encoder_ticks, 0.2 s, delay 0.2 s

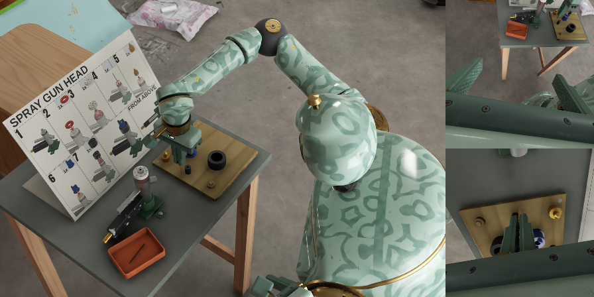R joints 129 37 -109 102 -104 97 -43, 548 -176 73, 0 0 -100, 96 -28 0, 3. L joints 78 80 31 142 -88 127 -4, 276 272 317, 61 -45 -65, -59 -80 -1, 110. Torso joints 156. Base. Camera 213 651 1125, 17 -64 -75, -96 -27 1
3517,2474,807,3204,860,3155,1560,3,2932,2954,2397,3660,1047,3492,2002,110,156,0,0,2048

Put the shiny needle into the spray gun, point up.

3583,2432,827,3142,900,3234,1503,0,2932,2953,2398,3660,1045,3494,2001,110,157,0,0,2048
